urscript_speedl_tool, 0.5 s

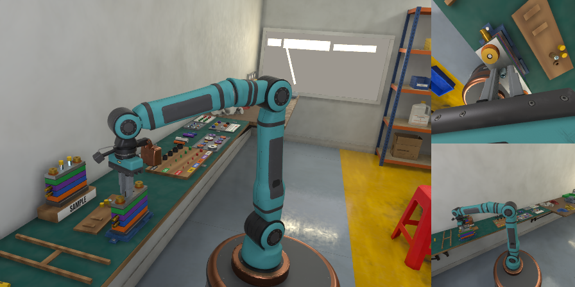R -253 503 953, 0 100 0, -80 0 60, 18. Base. Camera 1442, 2 32 95, 100 -6 0

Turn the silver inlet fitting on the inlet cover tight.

speedl(in_tool([0.000, -0.001, 0.000, 0.00, 0.00, -1.97]), a=5)
rq_move(214)
set_base([0.000, 0.000, 0.000])
